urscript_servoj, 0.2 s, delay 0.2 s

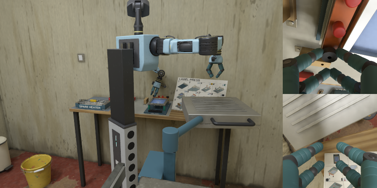R joints 88 88 -83 118 -88 94 99, 387 -385 1216, 0 0 -100, -35 94 0, 21, tips 19 -18 131, 19 18 131, -19 18 131, -19 -18 131. L joints 75 38 -115 81 -94 75 -82, 415 269 952, -28 22 -93, -62 -78 1, 17, tips 19 16 130, 19 -17 130, -19 -5 126, -19 6 126. Torso joints 921. Base. Camera -789 -1119 1426, 59 77 -25, 79 -61 -2
servoj([1.5414, 1.5441, -1.4517, 2.0540, -1.5279, 1.6472, 1.7250]) # right
rq_move(208) # right
set_thumb([0.019, -0.018, 0.131]) # right
set_index([0.019, 0.018, 0.131]) # right
set_middle([-0.019, 0.018, 0.131]) # right
set_ring([-0.019, -0.018, 0.131]) # right
servoj([1.3087, 0.6674, -2.0063, 1.4161, -1.6458, 1.3136, -1.4333]) # left
rq_move(215) # left
set_thumb([0.019, 0.016, 0.130]) # left
set_index([0.019, -0.017, 0.130]) # left
set_middle([-0.019, -0.005, 0.126]) # left
set_ring([-0.019, 0.006, 0.126]) # left
set_torso([0.921])
set_base([0.000, 0.000, 0.0000])

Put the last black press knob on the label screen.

servoj([1.5423, 1.5473, -1.4508, 2.0581, -1.5272, 1.6479, 1.7261]) # right
rq_move(209) # right
set_thumb([0.018, -0.018, 0.131]) # right
set_ring([-0.019, -0.017, 0.131]) # right
servoj([1.2697, 0.8293, -1.9312, 1.5220, -1.5937, 1.1609, -0.8618]) # left
rq_move(182) # left
set_thumb([0.019, 0.024, 0.131]) # left
set_index([0.019, -0.026, 0.131]) # left
set_middle([-0.019, -0.019, 0.129]) # left
set_ring([-0.019, 0.019, 0.129]) # left
set_base([0.000, 0.000, -0.0001])
